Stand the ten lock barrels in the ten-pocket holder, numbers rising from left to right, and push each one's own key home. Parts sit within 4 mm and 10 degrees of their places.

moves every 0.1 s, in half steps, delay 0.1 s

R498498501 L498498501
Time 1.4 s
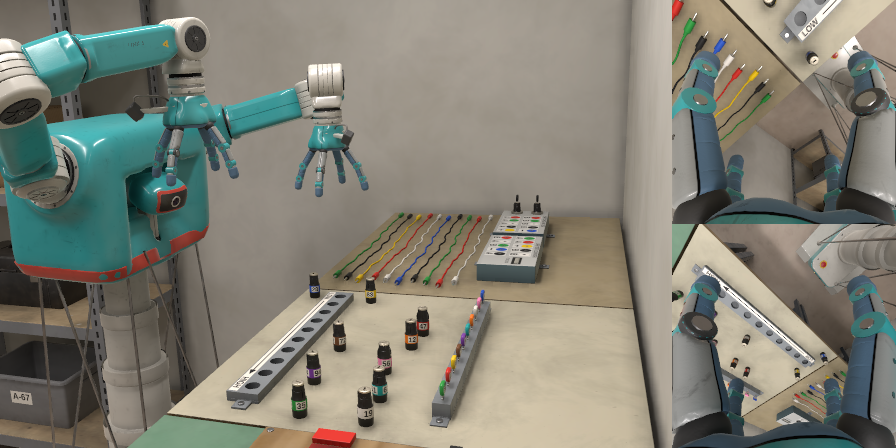C514 R438549546501600500533500594126t500427623i572500623m500572623r428500623e385509496 L494571618500600500467500406126t500573623i573500623m500427623r427500623e487530689

B498500505
B493500518
B487500536
B481500551
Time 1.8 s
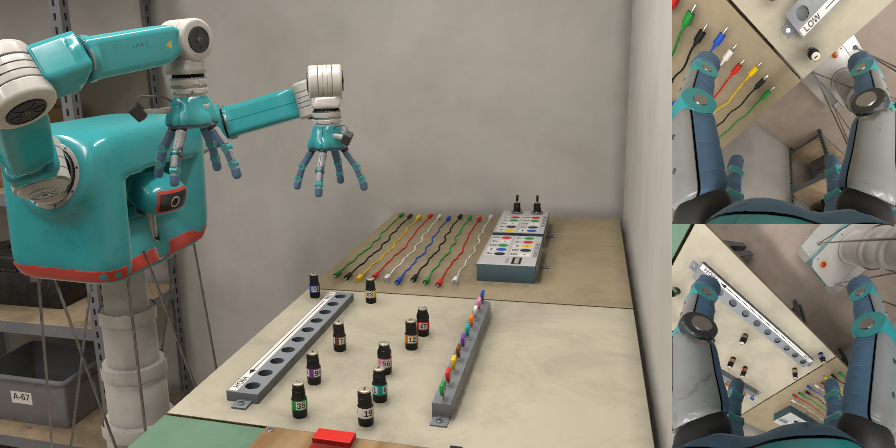C514 R439549548501600500531500595126t500427623i572500623m500572623r428500623e386509497 L493572622500600501470501405126t500573623i573500623m500427623r427500623e485530691

R497496503 L495496504 B476501562
B474503570
R501498502 B475504576
B477505578
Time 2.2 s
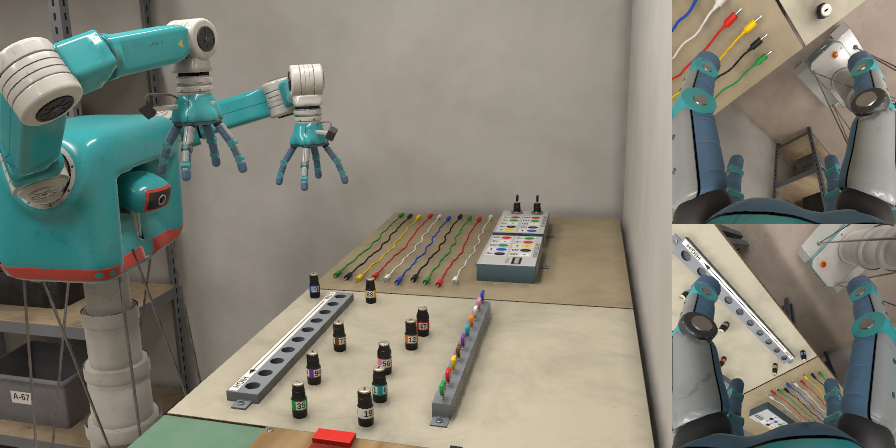C514 R439549559501600500517500599126t500427623i572500623m500572623r428500623e395509500 L482571640500600500483500401126t500573623i573500623m500427623r427500623e466530706

L501498502 B482507572
B487509558
B495510538
R500498497 L502498496 B506511525
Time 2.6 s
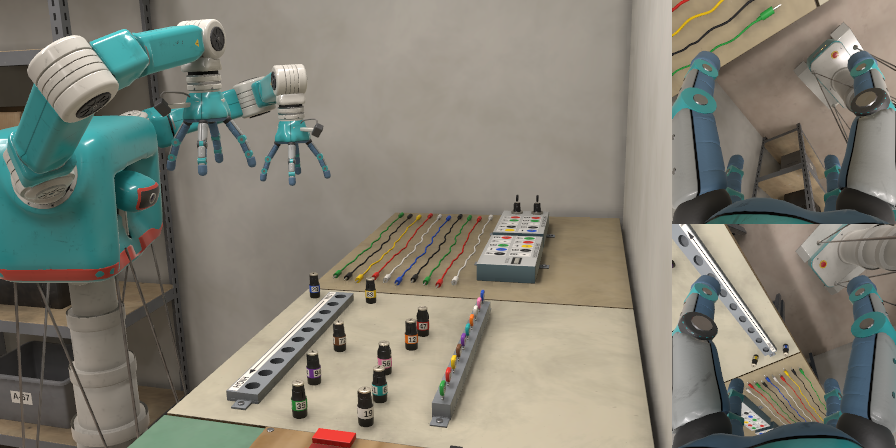C514 R441549570501600500503500600126t500427623i572500623m500572623r428500623e406509506 L473571655500600500497500400126t500573623i573500623m500427623r427500623e447530720

B521512516
R506500500 B536512506
L506502498 B549510499
B557510502
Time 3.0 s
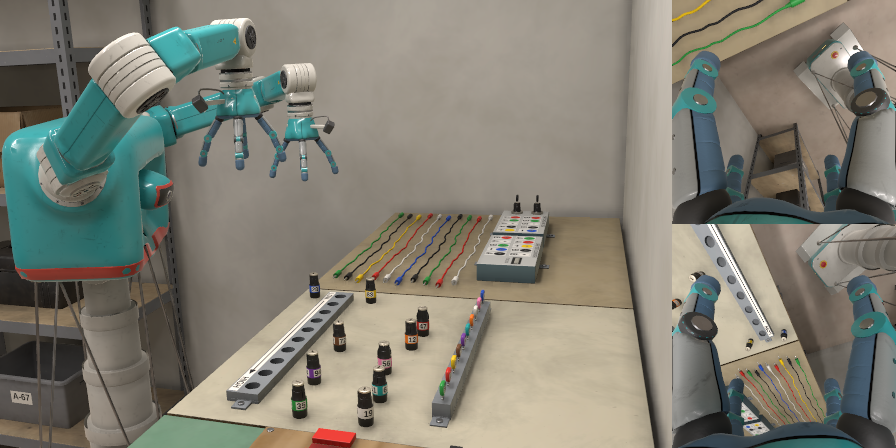C514 R457549578501600500494500600126t500427623i572500623m500572623r428500623e425509511 L481571666500600500507500400126t500573623i573500623m500427623r427500623e445530728

R500498500 L500498500 B561510504
B560510503
B554509500
B544510495
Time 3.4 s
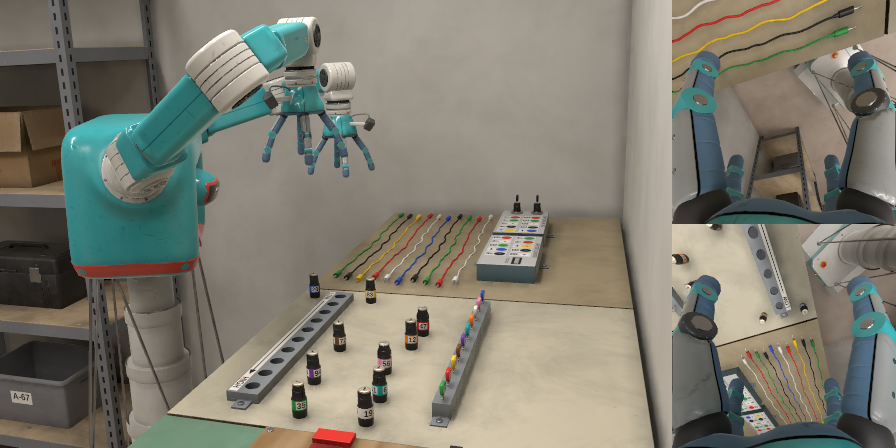C514 R486549586500600500487500599126t500427623i572500623m500572623r428500623e458509517 L503572676500600500514500401126t500573623i573500623m500427623r427500623e462530734

B531510489
B516510482
hold
hold
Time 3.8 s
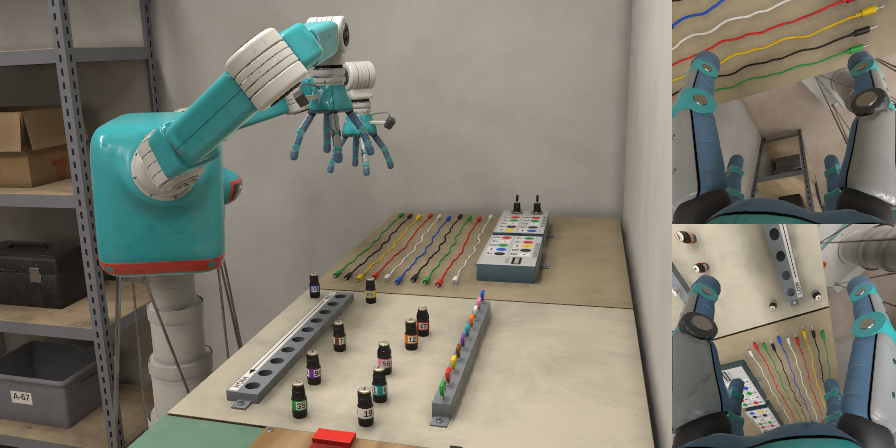C514 R494549587500600500487500599126t500427623i572500623m500572623r428500623e471509519 L512572676500600500513500401126t500573623i573500623m500427623r427500623e473530737

hold
hold
hold
hold
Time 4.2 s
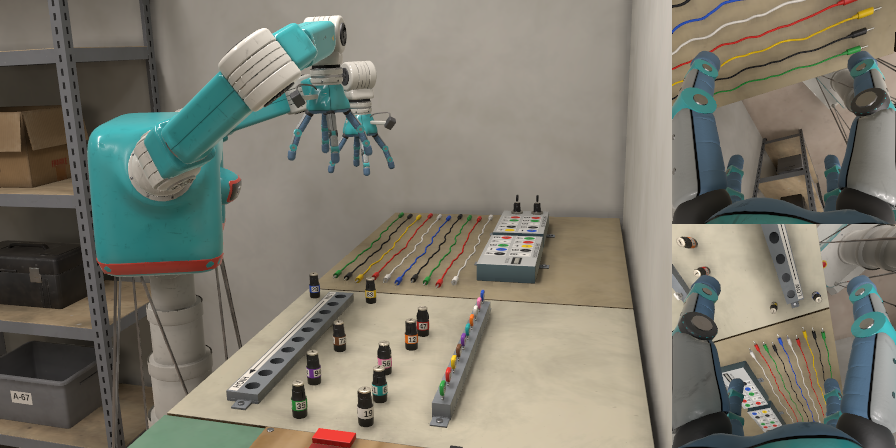C514 R494549586501600500488500599126t500427623i572500623m500572623r428500623e469509518 L512572676500600500513500401126t500573623i573500623m500427623r427500623e474530736

hold
hold
hold
B500500500
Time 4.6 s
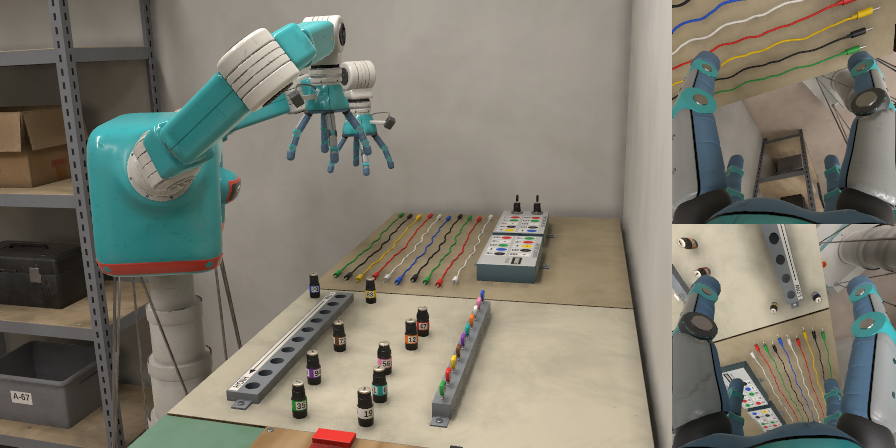C514 R494549586501600500488500599126t500427623i572500623m500572623r428500623e469509518 L512571676500600500513500401126t500573623i573500623m500427623r427500623e474530736

R497488500e510506499 L497488500e500496500
R494474500e518506500 L494472500e500484500
R498460501e520496501 L499460498e499470498
R501450502e520488504 L501452502e499464498
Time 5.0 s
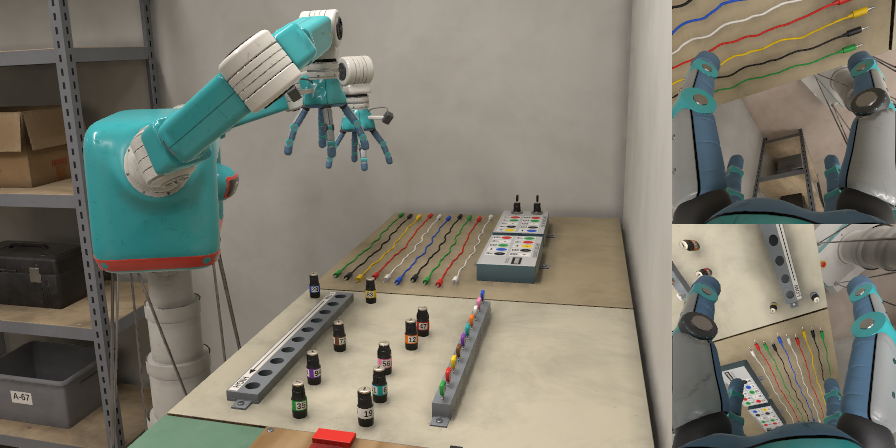C514 R493546586501600500488500599126t500427623i572500623m500572623r428500623e470510518 L511568675500600500512500401126t500573623i573500623m500427623r427500623e474528735

R498446501e518482506 L497446503e499460498
R497450500e515478505 L496448501e499460498
R497454500e512476505 L497452500e499460498
R499456498e511474504 L500456500e499462498
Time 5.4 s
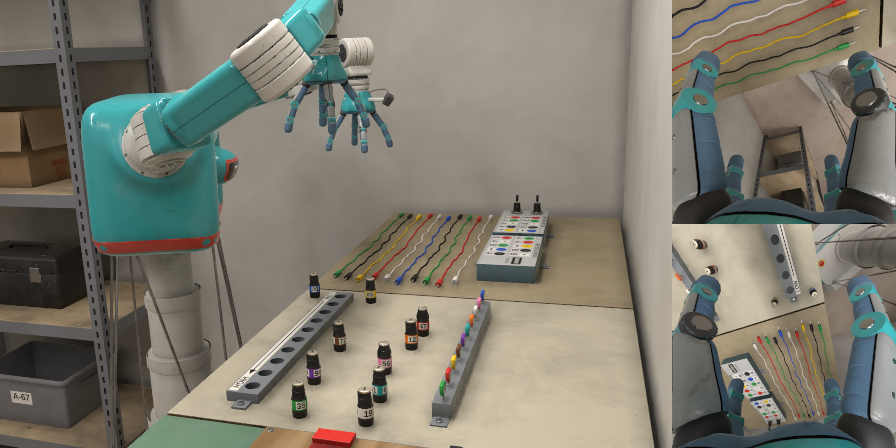C514 R494535586501600501488500599126t500427623i572500623m500572623r428500623e474506519 L512557676500600500513500401126t500573623i573500623m500427623r427500623e474520735

R497456500e510474505 L500456500e499460498
R497456500499500498500e510474505 L497458500e499462498
R498460501e511478506 L497460500e500464500
R498464501e512482505 L497462500e500468500
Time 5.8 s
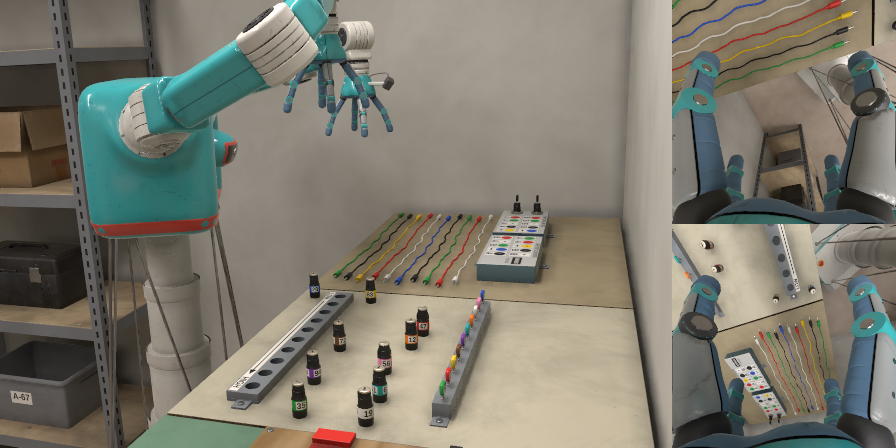C514 R494526586501600500488500599126t500427623i572500623m500572623r428500623e477500520 L512548676500600501513501401126t500573623i573500623m500427623r427500623e474511735

R497472500e513486502 L499470498e500472500
R497484500e511498504
hold
R499498498
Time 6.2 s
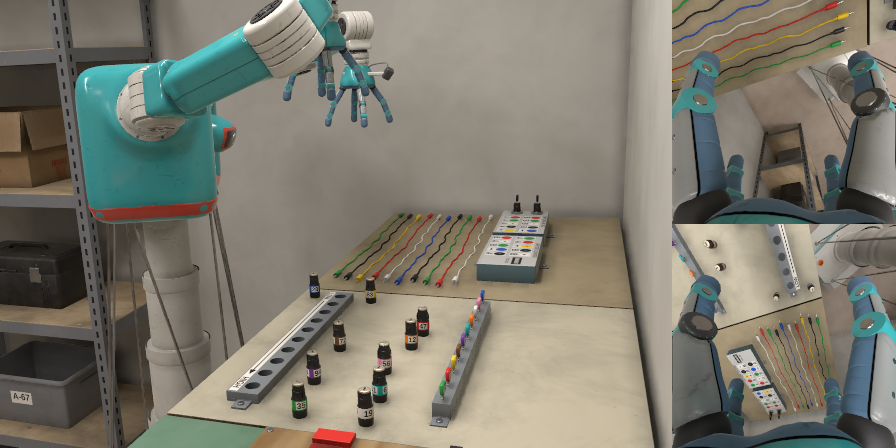C514 R494522586501600500488500599126t500427623i572500623m500572623r428500623e479498521 L512544676500600500513500401126t500573623i573500623m500427623r427500623e474505735

L500494500
hold
R496498498t500503500i497500500m500497500r503500500
R504512489498498501500t500512500i489500500m500489500r511500500e491502487 L497496500
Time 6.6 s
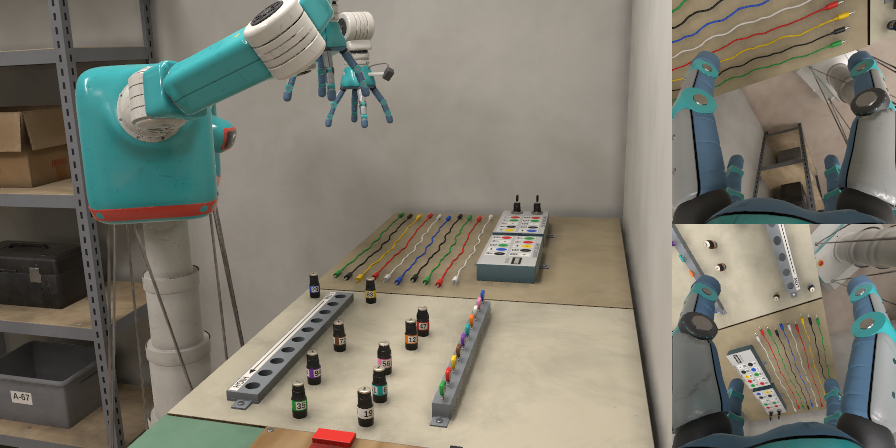C514 R494522586501600500488500599126t500428623i572500623m500572623r428500623e479498521 L512544676500600500513500401126t500573623i573500623m500427623r427500623e474505735

R512530477500496503500i489500500m500489500r512500500e479502473
R518542466t500510499i490500499m500490499r510500499e469500464
R518550460500496500500t500506499i490500499m500490499r510500499e467506462
R518552460500494500500t500505500i489500500m500489500r511500500e473518465
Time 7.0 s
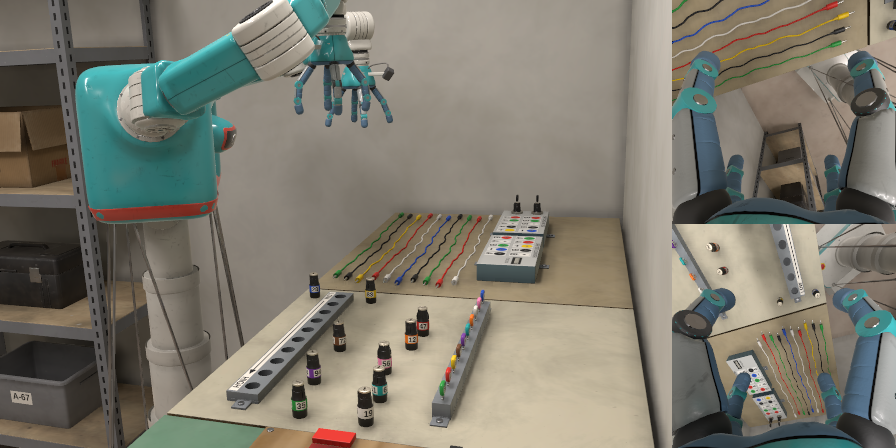C514 R497529581500600500486500599104t500441623i559500623m500559623r442500623e476498516 L512544676500600500513500401126t500573623i573500623m500427623r427500623e474505735

R520550462t500505500i488500500m500488500r512500500e477522470
R521552460500496500500t500506500i488500500m500488500r512500500
R521552460500494500500t500507500i488500500m500488500r512500500
R518552460t500508500i488500500m500488500r512500500
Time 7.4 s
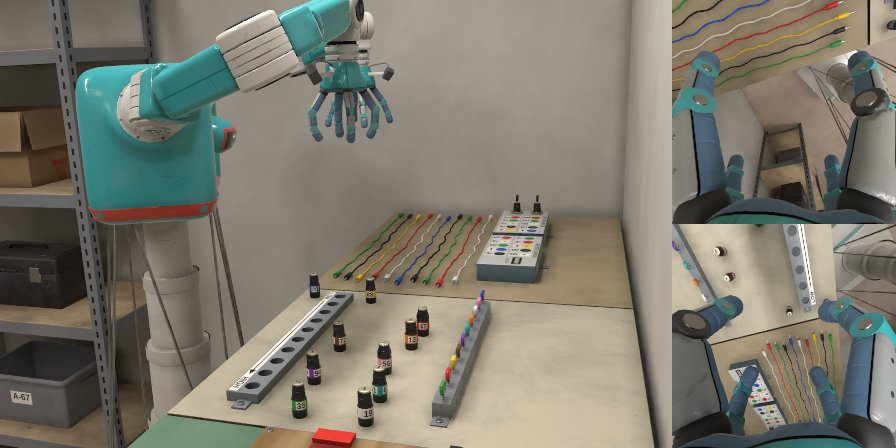C514 R502541572499600500482500598084t500448623i545500623m500545623r455500623e470502510 L512544676500600500513500401126t500573623i573500623m500427623r427500623e474506735

R518550460500496500500t500509500i488500500m500488500r512500500
R520550462500496497500t500509500i488500500m500488500r512500500
R521550460500494497500t500512500i488500500m500488500r512500500
R521550460t500512500i495500500m500495500r505500500
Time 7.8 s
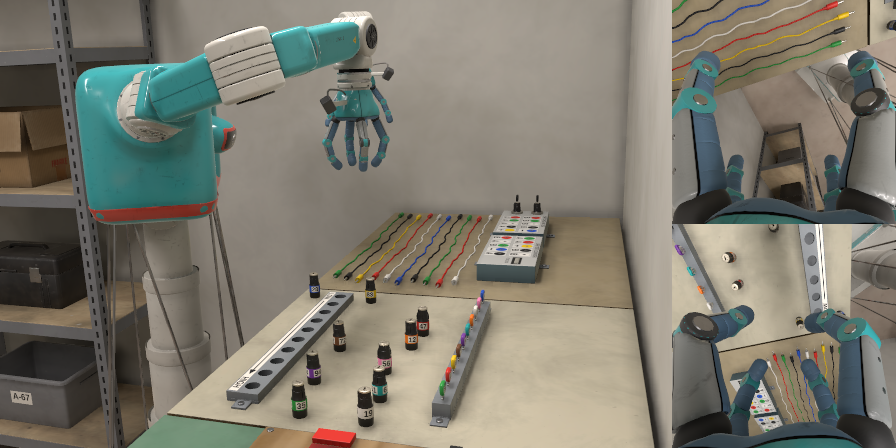C514 R507553564500600500479500598059t500459623i531500623m500531623r469500623e466507505 L512544676500600500513500401126t500573623i573500623m500427623r427500623e474505735

R521552460500496500500t500512500i495500500m500495500r505500500
R520552462500496500500t500505500i496500499m500496499r504500499
R520550462500496500500t500508497i483500494m500483494r517500494
R521550460500494500500t500505500i499500500m500499500r501500500
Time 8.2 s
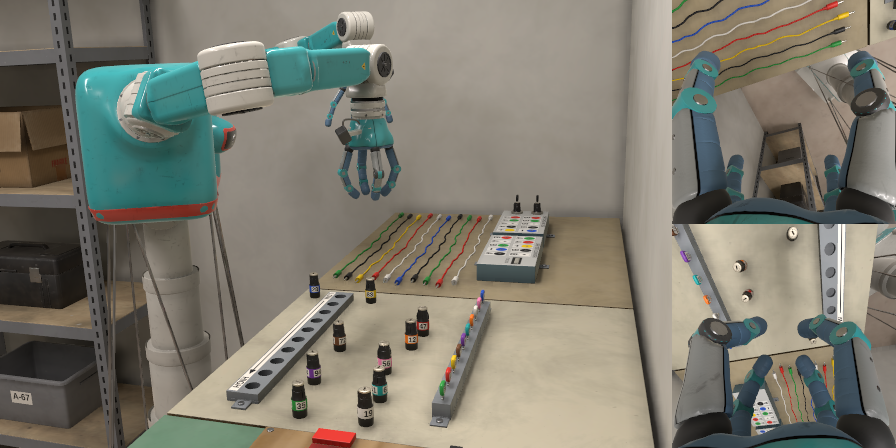C514 R512564556500600500476500597039t500471623i524500623m500524623r476500623e463511502 L512544676500600500513500401126t500573623i573500623m500427623r427500623e474505735

R521552460t500509497i490500496m500490496r510500496
R520552462499496498500t500499501i507500502m500507502r493500502
R520552462499496498500t500499501i506500502m500506502r494500502
R520552462500494500500
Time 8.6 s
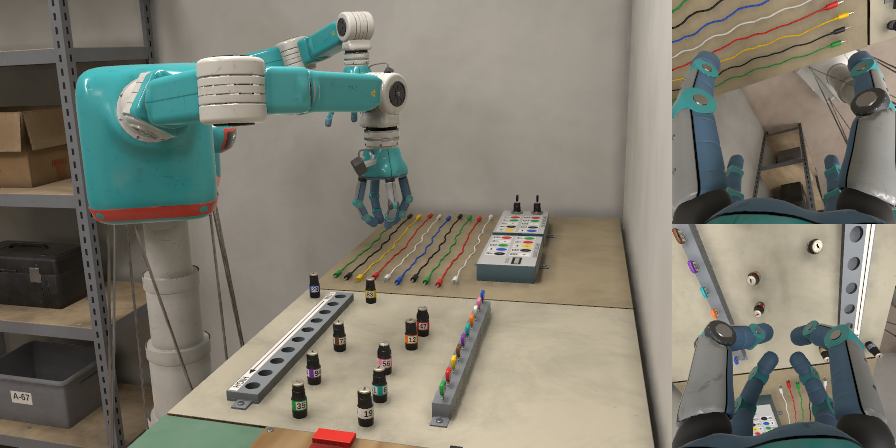C514 R517576547500600500473500596029t500477622i519500621m500519621r481500621e461515500 L512544676500600500513500401126t500573623i573500623m500427623r427500623e474505735

R520552465
R520554465499496498500
R518556466499496498500
R515558468500496500500
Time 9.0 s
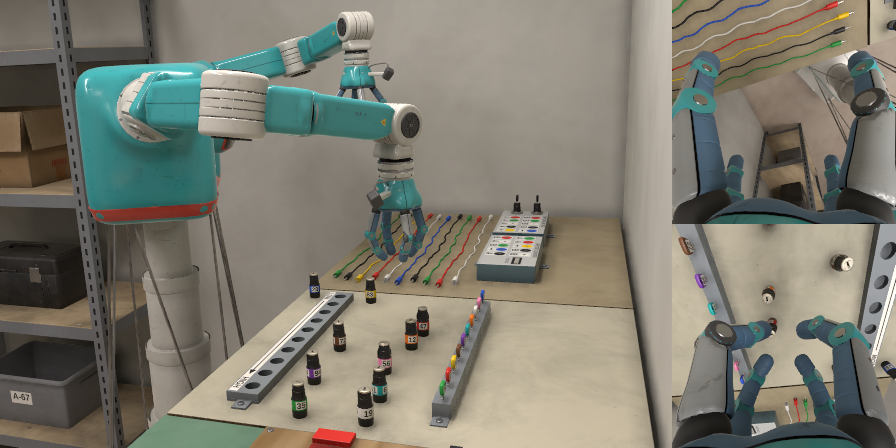C514 R522588539500600500469500595035t500476623i524500623m500524623r476500623e461520500 L512544676500600500513500401126t500573623i573500623m500427623r427500623e474505735

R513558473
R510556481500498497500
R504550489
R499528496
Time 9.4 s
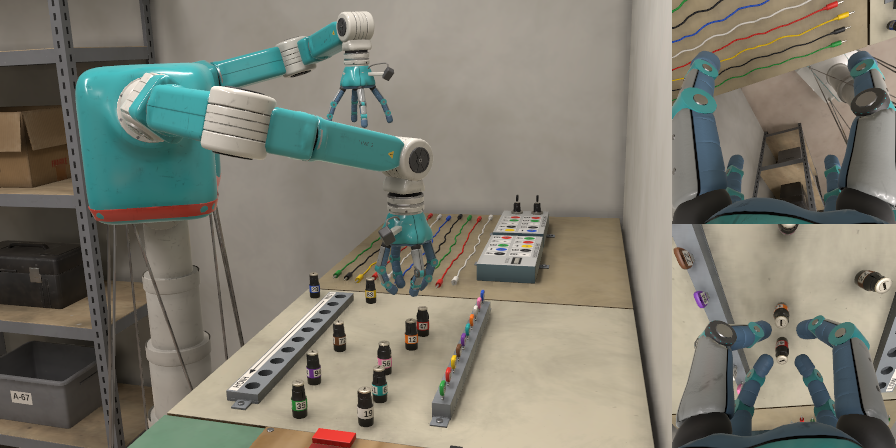C514 R525601534500600500468500595035t500476623i524500623m500524623r476500623e463526501 L512544676500600500513500401126t500573623i573500623m500427623r427500623e474505735

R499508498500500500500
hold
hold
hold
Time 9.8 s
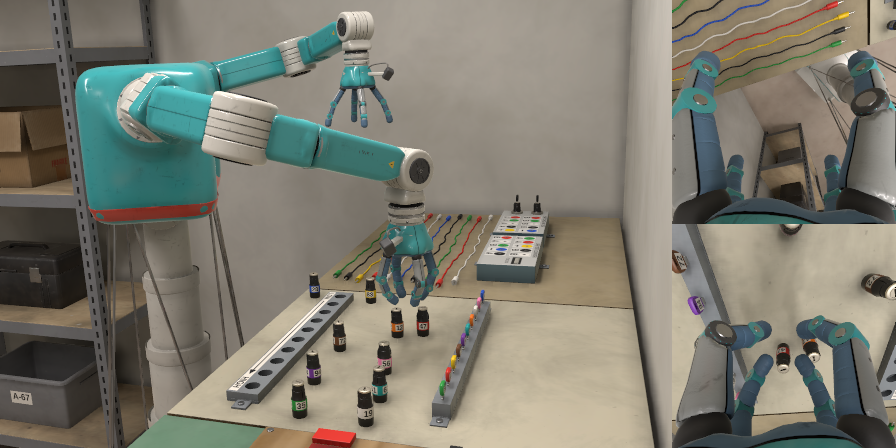C514 R525604534500600500468500595035t500476623i524500623m500524623r476500623e463528501 L512544676500600500513500401126t500573623i573500623m500427623r427500623e474505735

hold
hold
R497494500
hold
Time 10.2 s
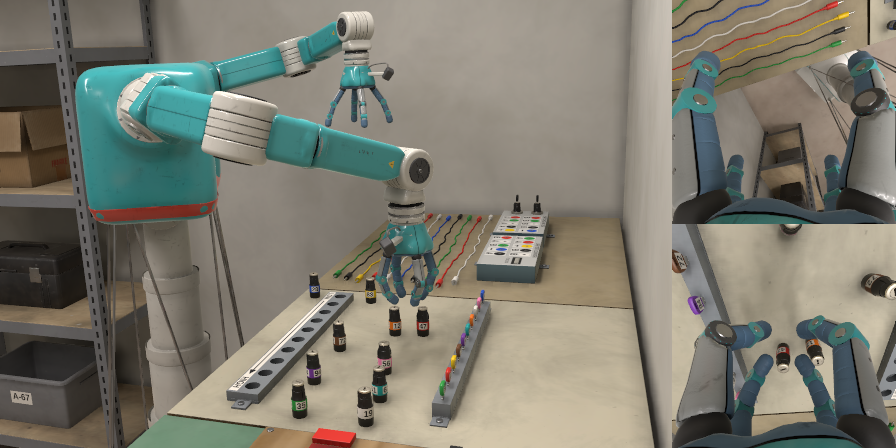C514 R525604534500600500468500595035t500476623i524500623m500524623r476500623e463528501 L512544676500600500513500401126t500573623i573500623m500427623r427500623e474505735

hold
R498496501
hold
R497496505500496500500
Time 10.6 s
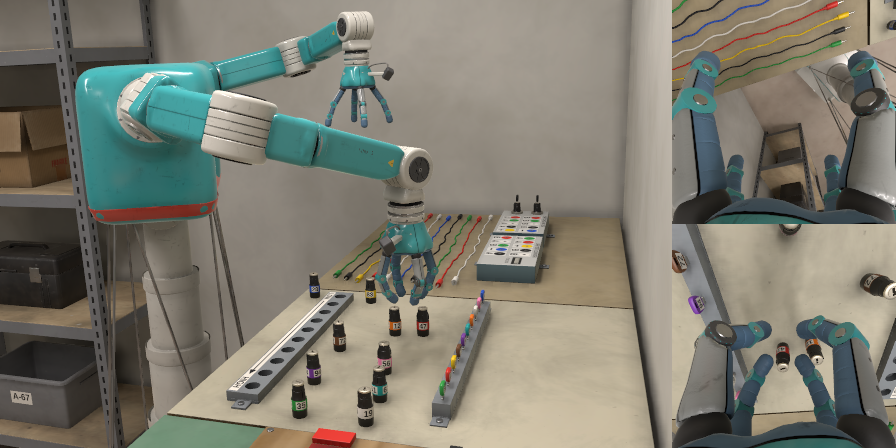C514 R524604534500600500468500595035t500476623i524500623m500524623r476500623e463528501 L512544676500600500513500401126t500573623i573500623m500427623r427500623e474505735

R491496521500490500500
R487496540500484500500
R481498561500476500500
R478498566500472500500
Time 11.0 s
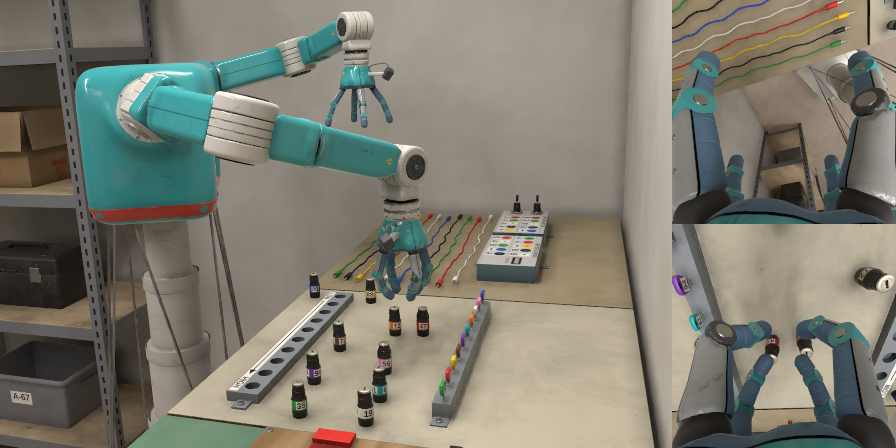C514 R523603540500600500459500591035t500476623i524500623m500524623r476500623e464528502 L512544676500600500513500401126t500573623i573500623m500427623r427500623e474505735

R482502555500476500500
R488502535500484500500
R493500517
R497498505
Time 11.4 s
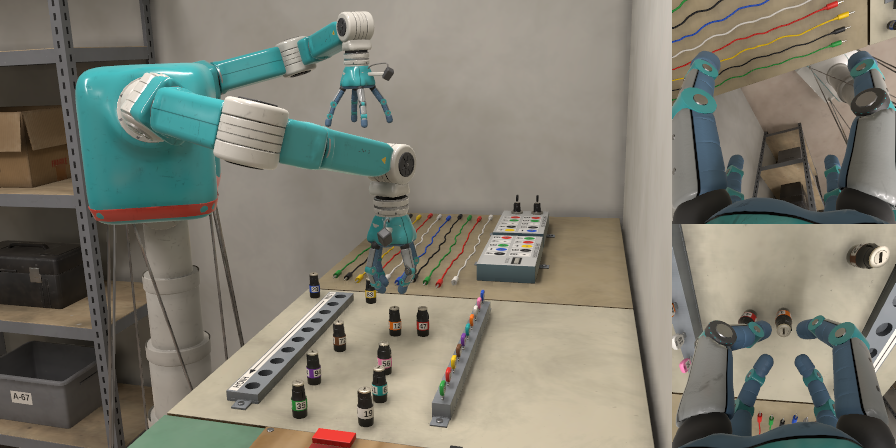C514 R520604550500600500446500584035t500476623i524500623m500524623r476500623e466530504 L512544676500600500513500401126t500573623i573500623m500427623r427500623e474505735

hold
hold
R503518503
R505538506
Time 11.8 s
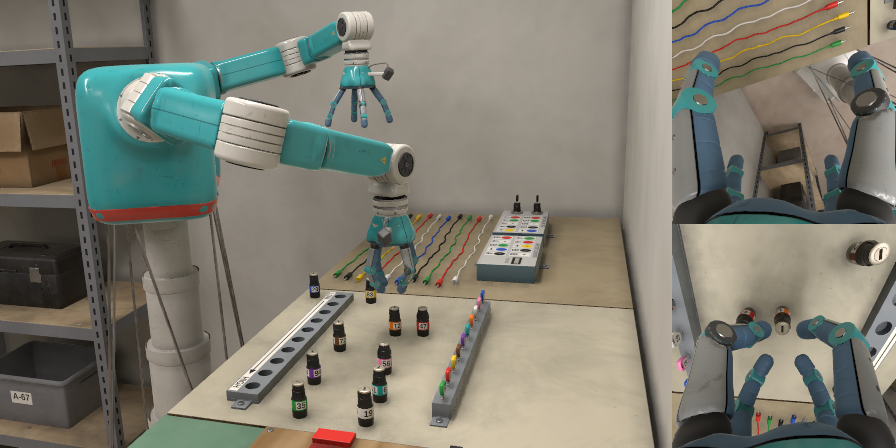C514 R520604551500600500446500584035t500476623i524500623m500524623r476500623e467531504 L512544676500600500513500401126t500573623i573500623m500427623r427500623e474505735

R502556506
R501562502t500503500i496500500m500496500r504500500e509528513
R499560498t500504500
R497548500t500504500i495500500m500495500r505500500
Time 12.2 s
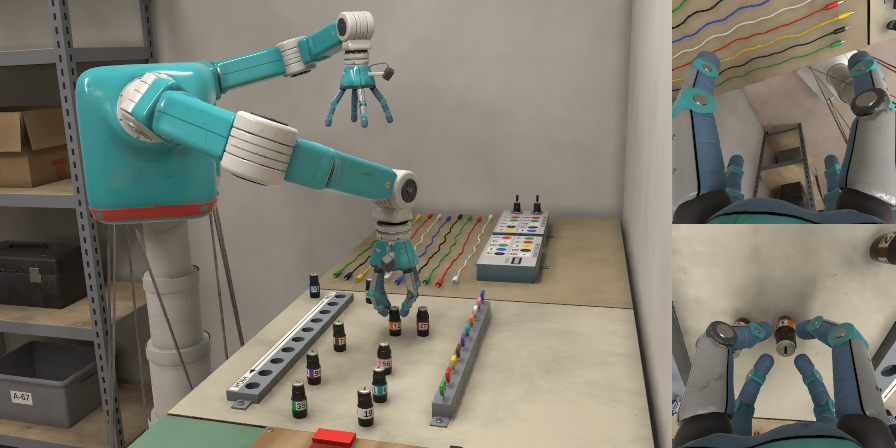C514 R521617552500600500446500584032t500478623i522500623m500523623r478500623e469536507 L512544676500600500513500401126t500573623i573500623m500427623r427500623e474505735

R497528500t500504500i495500500m500495500r505500500
Rt500504500i495500500m500495500r504500500
Rt500502500i497500499m500497499r503500499
R497498500t500508496i486500493m500486493r514500493
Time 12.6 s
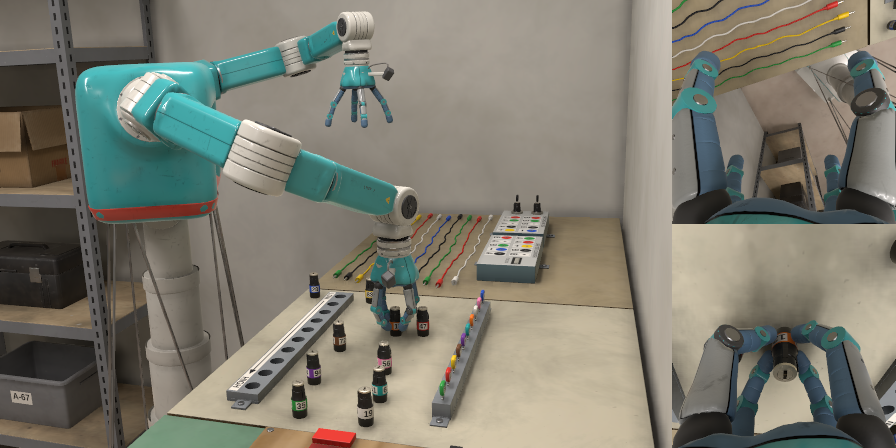C514 R521622552500600500446500584022t500483623i517500623m500517623r483500623e469540508 L512544676500600500513500401126t500573623i573500623m500427623r427500623e474505735

Rt500510495i483500491m500483491r517500491
Rt500510494i484500491m500484491r516500491
R500480500t500511494i482500490m500483490r518500490
R500452500t500508496i485500493m500486493r514500493
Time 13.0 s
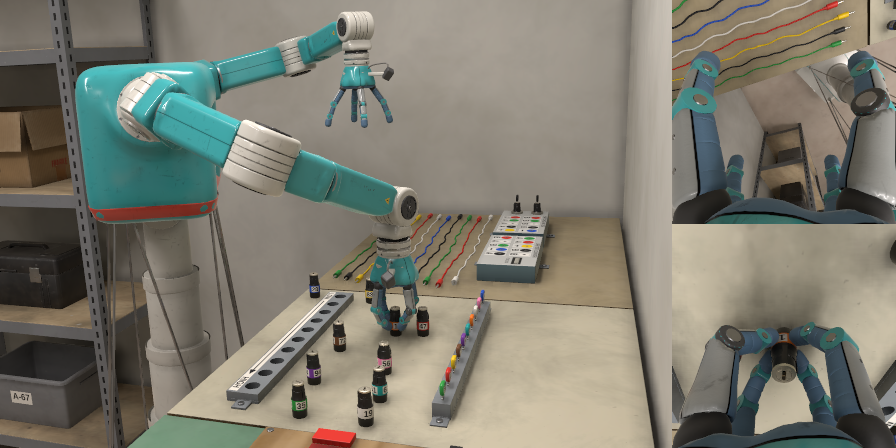C514 R520622552500600500446500584017t500485621i515500622m500515622r485500622e469540508 L512544676500600500513500401126t500573623i573500623m500427623r427500623e474505735

R492422512t500509496i484500492m500485492r516500492
R482396534500502500500t500509495i484500491
R464408565500506500500t500510495i483500490m500483491r517500491
R446450600500510500500t500512494i481500489m500482490r519500489
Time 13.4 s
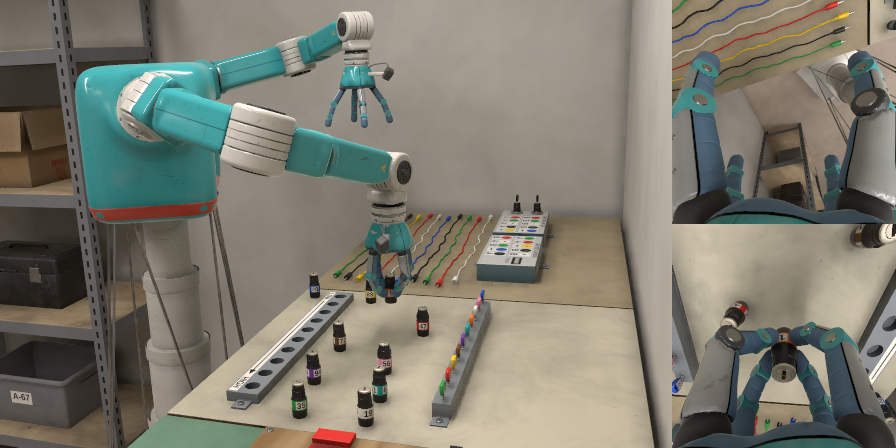C514 R518605556501600500447500585017t500484622i515500622m500515622r485500622e469533506 L512544676500600501513501401126t500573623i573500623m500427623r427500623e474505735

R434486623498510501500t500513493i479500487m500479488r521500487
R432496630498510501500t500514492i478500486m500479487r522500486
R436508624500510500500i478500487r521500487e552538566
R439530613500510500500t500508496i485500493m500486493r514500493e547548573
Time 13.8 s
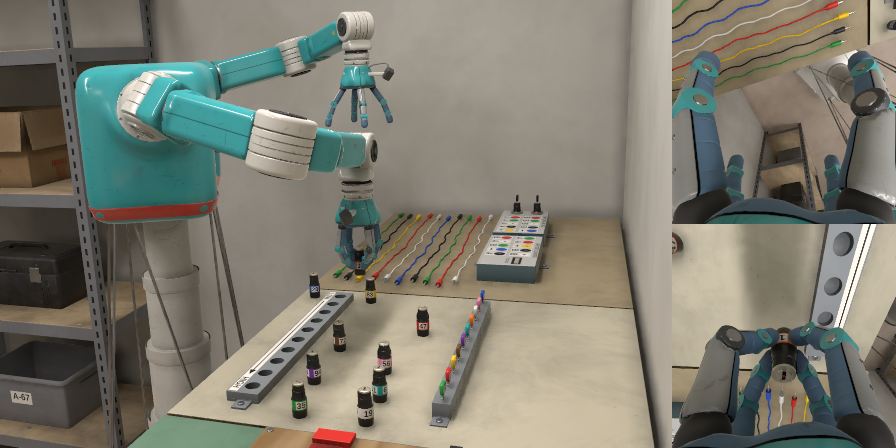C514 R505602582500600499453501588017t500485621i515500622m500515622r485500622e476536514 L512544676500600501513501401126t500573623i573500623m500427623r427500623e474505735

R453550583500508500500i485500492
R476560542r515500492
R494550511503502500500
R497524500
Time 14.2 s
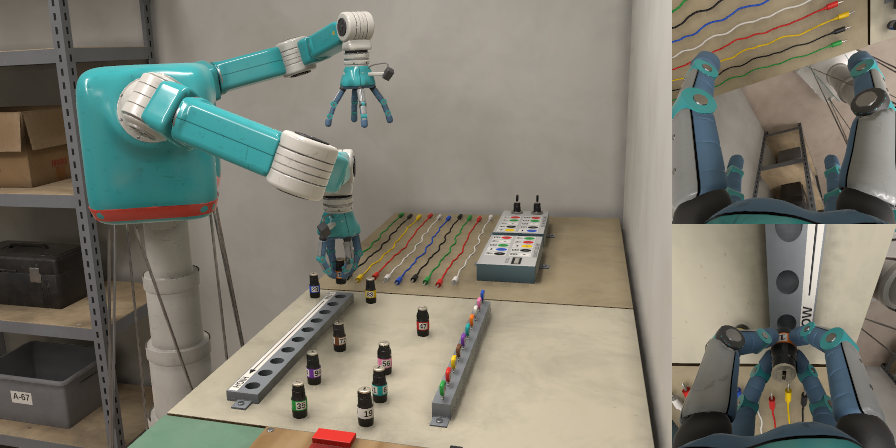C514 R497613597500600499457501590017t500484622i515500622m500515622r485500622e483546526 L512544676500600500513500401126t500573623i573500623m500427623r427500623e474505735

hold
hold
hold
R497508500500490500500t500508496i485500492m500486493r514500493
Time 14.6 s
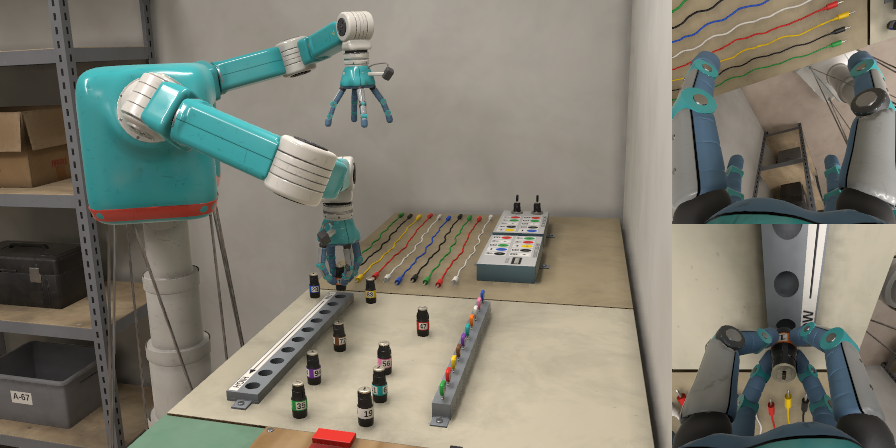C514 R497615597500600500458500591017t500484622i515500622m500515622r485500622e482548526 L512544676500600500513500401126t500573623i573500623m500427623r427500623e474505735

R494520500500484500500
R496522501500488500500
R498516501
R497514500
